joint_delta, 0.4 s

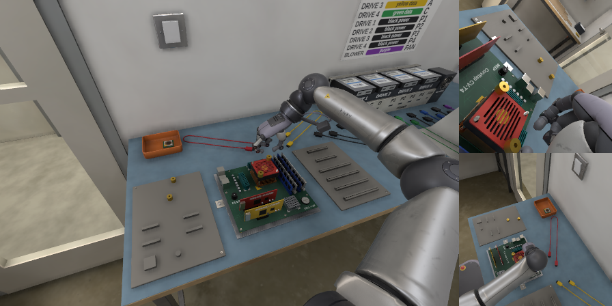R joints 144 77 42 82 135 84 110, 447 -357 84, 0 0 -100, 33 94 0, 13, tips 14 21 90, 14 58 92, 5 36 62, -8 34 56. Torso joints 651. Base. Head -30 42. Camera 123 -45 475, 64 -37 -67, -50 -87 0

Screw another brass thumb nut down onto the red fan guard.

R378365529355602660187501t499500500i500501499m500500500r500500500 B500500500 E499500
